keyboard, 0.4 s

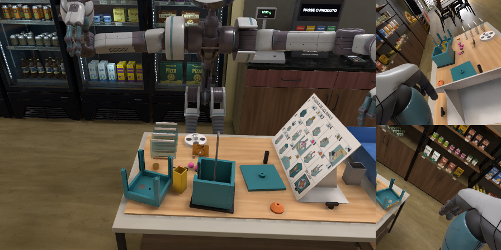R -426 287 1123, 0 100 0, -2 0 -100, 119, tips 21 -14 152, 30 130 154, 6 130 155. L 660 458 846, 0 100 0, 96 0 29, 48, tips 22 -12 153, 22 -105 155, 8 -54 93. Base. Camera 764, 1 50 87, 100 -1 0

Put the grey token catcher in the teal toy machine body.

L> d27 f85 w5 e10
